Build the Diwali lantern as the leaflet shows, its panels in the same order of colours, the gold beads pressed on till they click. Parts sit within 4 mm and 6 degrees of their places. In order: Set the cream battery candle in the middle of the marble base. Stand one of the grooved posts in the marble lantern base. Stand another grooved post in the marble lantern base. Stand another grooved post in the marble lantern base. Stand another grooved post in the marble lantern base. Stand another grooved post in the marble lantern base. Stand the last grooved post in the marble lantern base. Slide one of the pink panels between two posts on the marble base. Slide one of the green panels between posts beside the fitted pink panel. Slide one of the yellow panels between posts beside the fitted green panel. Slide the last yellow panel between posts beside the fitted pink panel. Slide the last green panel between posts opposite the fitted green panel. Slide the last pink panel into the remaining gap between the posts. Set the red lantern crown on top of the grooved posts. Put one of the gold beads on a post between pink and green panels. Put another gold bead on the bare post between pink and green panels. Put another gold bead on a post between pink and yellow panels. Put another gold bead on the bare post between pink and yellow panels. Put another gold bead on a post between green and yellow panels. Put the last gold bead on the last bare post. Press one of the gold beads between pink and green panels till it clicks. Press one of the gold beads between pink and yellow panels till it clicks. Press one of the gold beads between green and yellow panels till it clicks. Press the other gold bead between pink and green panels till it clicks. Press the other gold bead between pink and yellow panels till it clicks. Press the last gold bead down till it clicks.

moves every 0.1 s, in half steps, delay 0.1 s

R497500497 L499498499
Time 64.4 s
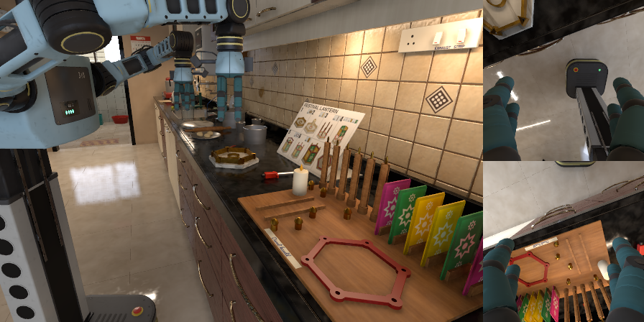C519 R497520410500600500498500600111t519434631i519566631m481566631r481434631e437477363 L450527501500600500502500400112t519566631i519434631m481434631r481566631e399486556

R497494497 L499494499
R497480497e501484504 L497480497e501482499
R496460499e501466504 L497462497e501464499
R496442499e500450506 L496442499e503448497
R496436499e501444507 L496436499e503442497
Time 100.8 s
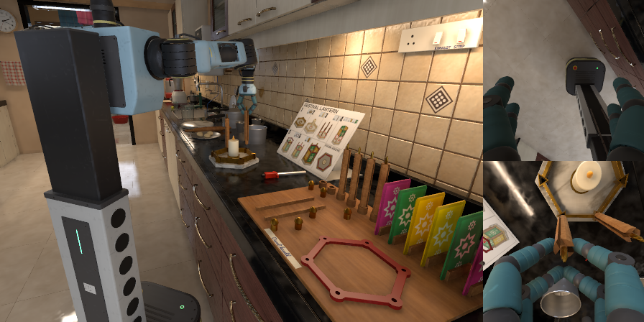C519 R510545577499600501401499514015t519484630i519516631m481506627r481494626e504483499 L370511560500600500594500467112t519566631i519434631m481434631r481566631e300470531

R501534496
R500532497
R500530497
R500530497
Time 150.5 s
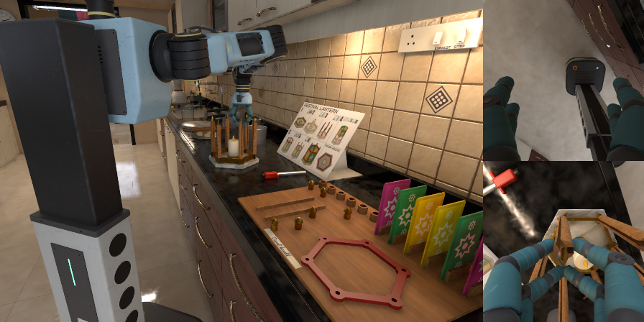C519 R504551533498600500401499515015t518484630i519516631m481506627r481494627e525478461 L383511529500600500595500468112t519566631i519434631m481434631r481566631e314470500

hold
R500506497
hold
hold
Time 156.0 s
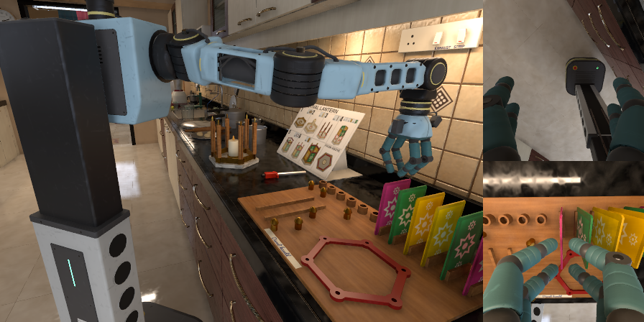C519 R602553400500600499536499407012t518486631i519514631m481514631r481486631e529500378 L384511529500600500595500468112t519566631i519434631m481434631r481566631e314470500

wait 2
R497520503
R497542506503500500500
R497554506
R497550503
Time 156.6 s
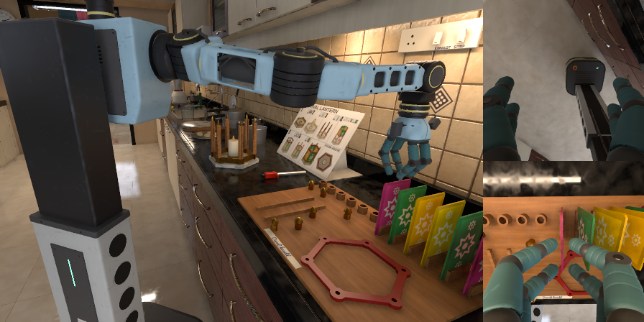C519 R602555401500600500536500407012t518486631i519514631m481514631r481486631e529500378 L384511529500600500595500468112t519566631i519434631m481434631r481566631e314470500

R497534500
hold
hold
Rt500505500i500495500m500495500r500505500
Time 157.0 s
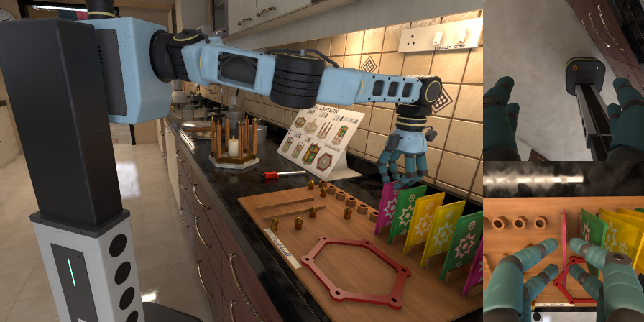C519 R602562401500600500536501407012t518486631i519514631m481514631r481486631e529501378 L384511529500600500595500468112t519566631i519434631m481434631r481566631e314470500

hold
Rt500505500i500495500r500505500
Rt500505500i500495500m500495500r500505500
Rt500505500i500495500m500495500r500505500
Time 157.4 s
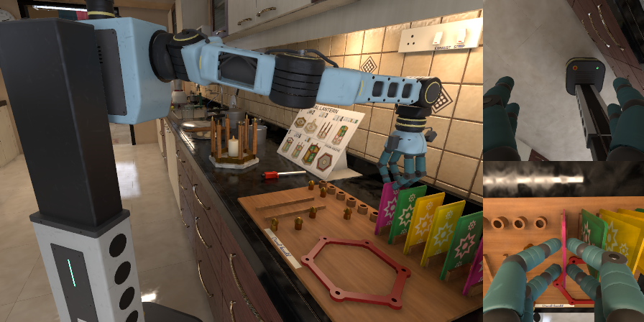C519 R602562401500600501536501407003t518490631i519510631m481510631r481490631e529501378 L384511529500600500595500468112t519566631i519434631m481434631r481566631e314470500

Rt500500499i500499500m500495500r500505500
Rt500507496i500489494m500489494r500511494
Rt500515492i500477487m500479487r500522487
Rt500521488i500470480m500471480r500530479
